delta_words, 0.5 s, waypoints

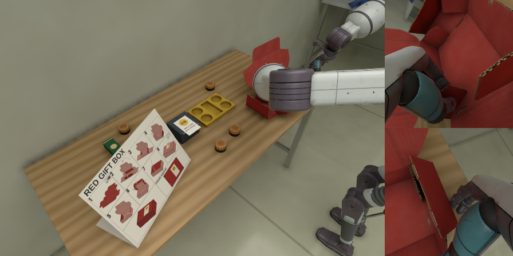R 626 832 1130, -24 85 -48, 14 51 85, 100, tips 21 -2 153, 29 120 154, 6 118 154. L 360 876 1055, -27 92 28, -70 1 -71, 0, tips 23 -53 150, 28 -71 154, 7 -67 151. Base. Camera 1697, -3 72 69, 100 4 0

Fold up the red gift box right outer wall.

R right 5 down 11 near 23 tipaway 16 ccw 12 tipright 2 open 9t501494500i501502501m500507500 L down 14 near 1 tipnear 1t502477489i501521491m500505498 B500500500
